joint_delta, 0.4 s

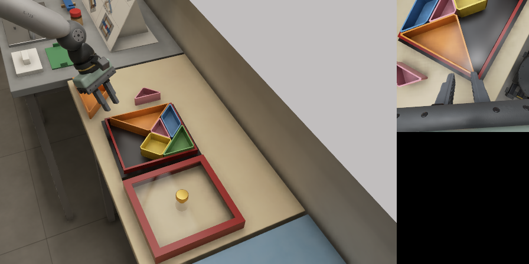R joints -63 44 -41 103 6 36 88, 538 217 77, 28 -30 -91, -85 -51 -10, 26. Torso joints 539. Camera 360 -664 853, 33 62 -71, 90 -43 5

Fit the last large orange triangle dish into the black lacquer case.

R522494575439659600623500
